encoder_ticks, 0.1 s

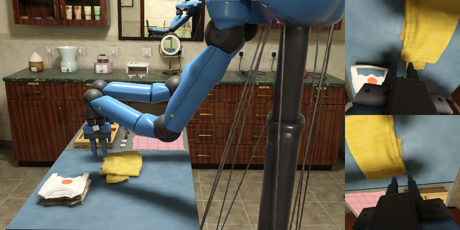R joints -21 41 54 0 -98 -91, 616 -12 93, -5 -2 -100, 93 37 -5, 29. L joints -8 24 84 2 -110 -61, 554 138 93, -6 -3 -100, -94 -33 7, 29. Torso joints 710. Base. Camera -102 1226 644, 30 -91 -30, -95 -32 2
1810,2515,2661,2045,933,1014,29,1953,2315,3001,2073,791,1351,29,710,0,0,2048

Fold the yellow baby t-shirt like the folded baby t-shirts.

1810,2515,2675,2045,919,1014,29,1953,2316,3014,2073,777,1351,29,684,0,0,2048
